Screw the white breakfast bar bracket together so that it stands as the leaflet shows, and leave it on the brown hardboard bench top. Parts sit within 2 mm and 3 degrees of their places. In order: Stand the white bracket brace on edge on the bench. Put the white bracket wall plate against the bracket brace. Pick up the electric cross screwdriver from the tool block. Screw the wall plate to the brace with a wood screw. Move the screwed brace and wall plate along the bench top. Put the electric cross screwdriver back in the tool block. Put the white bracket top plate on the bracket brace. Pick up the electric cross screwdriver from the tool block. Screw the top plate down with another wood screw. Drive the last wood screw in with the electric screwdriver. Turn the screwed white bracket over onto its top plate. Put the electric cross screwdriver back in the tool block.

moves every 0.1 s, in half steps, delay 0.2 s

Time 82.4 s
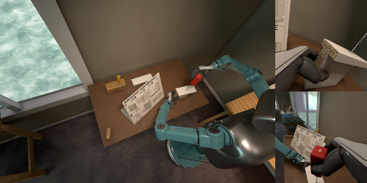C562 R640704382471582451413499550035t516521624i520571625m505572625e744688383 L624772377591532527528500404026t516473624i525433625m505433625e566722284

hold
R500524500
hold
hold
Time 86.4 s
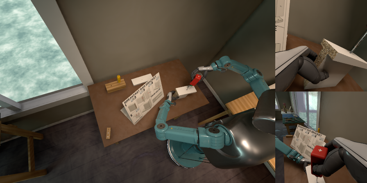C562 R640706382471582450413499549035t515522624i520572626m505573626e744689383 L624772378591531527528501404025t515473624i518433625m505433626e566722285

R500524500
R500526500 Li499529488
Li491530486
hold
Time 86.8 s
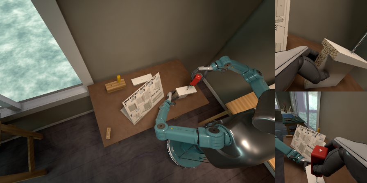C562 R640706382471582450413500549035t515522624i520572626m505573626e744689383 L624772377591532527528500404025t517474624i530435625m506433626e566722285

Li496529487
hold
R502524501 Lt510460481i500528488
hold
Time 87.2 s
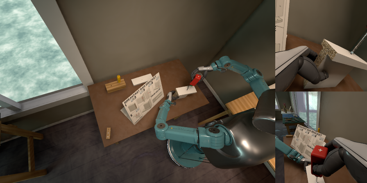C562 R640707382471582450413499549035t515522624i521572626m505573626e744689383 L625772378591531527528501404025t514473624i520433625m505432626e566721285

hold
hold
hold
R500526500
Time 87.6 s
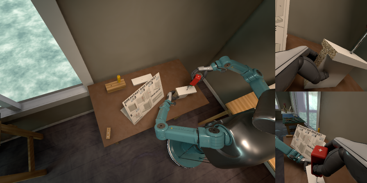C562 R640707382471582450413499549035t514522624i521572626m505573626e744689383 L624772378591532527528501404025t515473624i522433625m505432626e566722285

hold
hold
hold
hold
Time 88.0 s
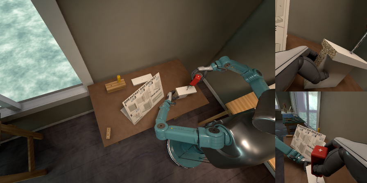C562 R640707382471582450413499549035t514522624i521572626m505573626e744690382 L624772378591532527528501404025t515473624i522433625m505432626e566722285

R502526501
hold
hold
hold
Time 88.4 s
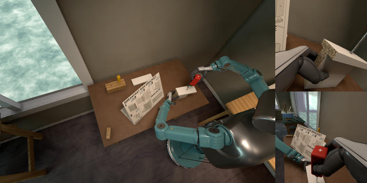C562 R640707382471582450413499549035t514522624i521572626m505573626e744690382 L624772378591532527528501404025t515473624i522433625m505432626e566722285

hold
hold
hold
hold
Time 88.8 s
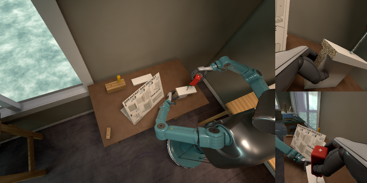C562 R640707382471582450413499549035t514523624i521572626m505573626e744690383 L624772378591532527528501404025t515473624i522433625m505432626e566722285

hold
hold
hold
hold
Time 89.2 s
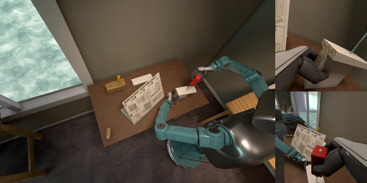C562 R640707382471582450413499549035t514523624i521572626m505573626e744690382 L624772378591532527528501404025t515473624i522433625m505432626e566722285

hold
Li498529487m500518492
hold
hold
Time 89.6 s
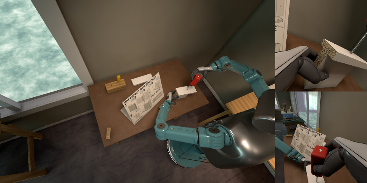C562 R640707382471582450413499549035t514523624i521572626m505573626e744690382 L624772378591532527528501404025t515473624i522433625m505432626e566722285

hold
hold
hold
hold
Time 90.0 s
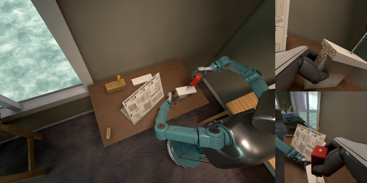C562 R640707382471582450413499549035t514523624i521572626m505573626e744690382 L624772378591532527528501404025t515473624i521433625m505432626e566722285

hold
hold
hold
hold
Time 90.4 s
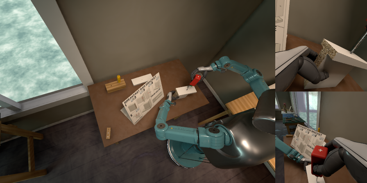C562 R640707382472582450413500549035t514523624i521572626m505574626e744690382 L624772378591532527528501404025t515473624i521433625m505432626e566722285

R500522500
R500512500
R500504500
R500502500501504498500
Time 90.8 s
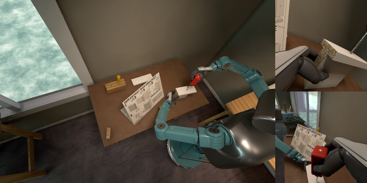C562 R640707382472582450413500549035t514523624i521572626m505574626e744689383 L624772378591532527528501404025t515473624i521433625m505432626e566722285

hold
hold
hold
hold
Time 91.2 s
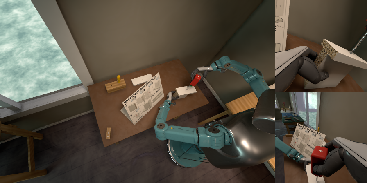C562 R640707382472582451413501550035t513522624i520572626m505573626e744689383 L624772378591531526528501404025t515473624i521433625m505433626e566722285

R499482502
R498460506
R490452524502508501500
R485468548504512501500
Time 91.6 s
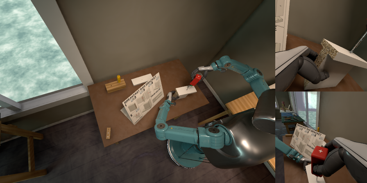C562 R640703382472582451414501550036t513522624i520572626m504573626e743687383 L624772377591531526528501404025t517474624i521433625m505434625e566722285

R480504569504516501500
R478538581504518501500
R483564581500518500500
R490572570498514499500
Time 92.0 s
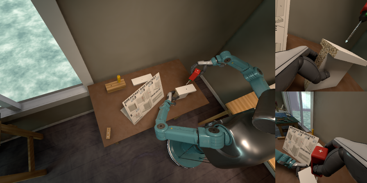C562 R637702393468583455419500558035t513522624i520572626m504573626e740685382 L624772377591532527528501404025t518474624i521433625m505434625e566722285

R495562555497510501500
R496544539497506501500
R498522520500504500500 L503496499496500505500
L506490500497500510500t504459481i499528488m500515493
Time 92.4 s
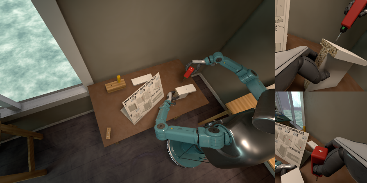C562 R635716408463582456424501565035t513522624i520572626m504573626e735692382 L624772378591532527528501404025t518474624i521433625m505434625e566722285

L512484502496500513500
L515480505495500515500
L519474506495500522500
L523468505494502525500t500459481m501512495
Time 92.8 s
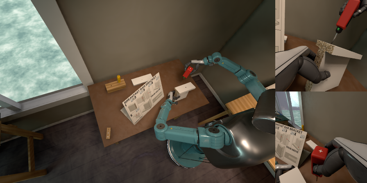C562 R634717409463583457425501566035t513522624i520572626m504573626e734692382 L626770378588541526528500404024t521474624i516434625m504437624e564720284

L525468506493502529500
L527472507493502529500t498459481
L531472508492500531500
L533472508492500531500
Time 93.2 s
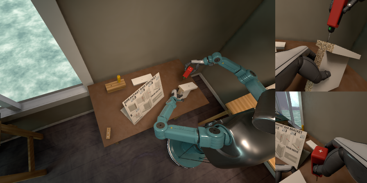C562 R635717409463583457425500566035t513522624i520572626m504573626e734692382 L631765379578558523527502404024t521474624i516434625m504437624e563716287

L531476508493500527500t497459481
L525484506495500523500
L522486505493500521500
L522488505494500519500
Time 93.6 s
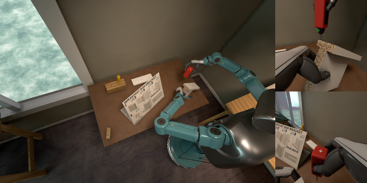C562 R635717409463583457425501566035t513522624i520572626m504573626e734692382 L637761381564574520527502404024t519474624i516433625m504436624e565714294

L523488505496502520500t497459481i504529488
L525490506496502520500e516490543
L525490506496500520500
L525490508495500522500i498527489
